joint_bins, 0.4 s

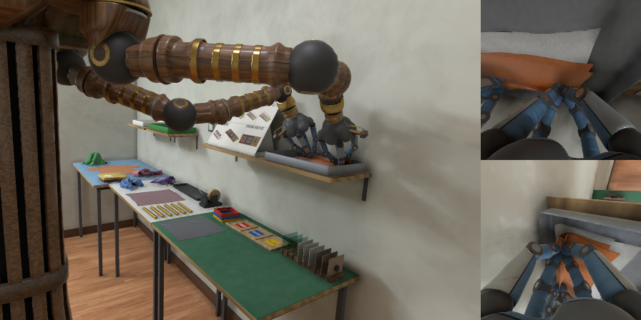R joints 60 89 -94 94 73 -58 -93, 859 -389 436, 52 9 -85, -59 76 -29, 7, tips 0 -13 180, 11 4 179, 1 13 181, -8 -2 182. L joints -59 69 58 65 -48 -76 -47, 874 -230 437, 50 -18 -85, -49 75 -45, 0, tips 0 7 180, 10 -1 184, -5 -11 181, -19 1 175. Torso joints 460. Base. Camera -210 -1042 627, 65 74 -17, 76 -65 5

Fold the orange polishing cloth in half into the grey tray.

128 128 128 128 128 128 128 37 128 109 133 150 128 136 128 153 136 97 128 137 128 128 128 128 128 128 128 36 128 152 133 161 128 136 128 100 136 117 127 134 128 128 128 128
